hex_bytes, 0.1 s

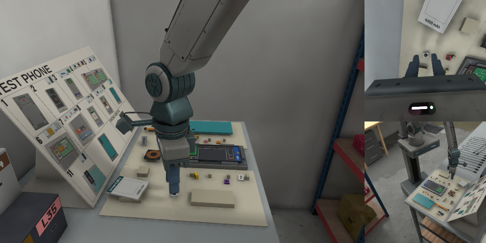R -24 349 422, -1 100 0, -23 0 97, 27. Camera 390, 0 44 90, 100 1 0

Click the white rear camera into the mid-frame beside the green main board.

7F6801835800800800C0D
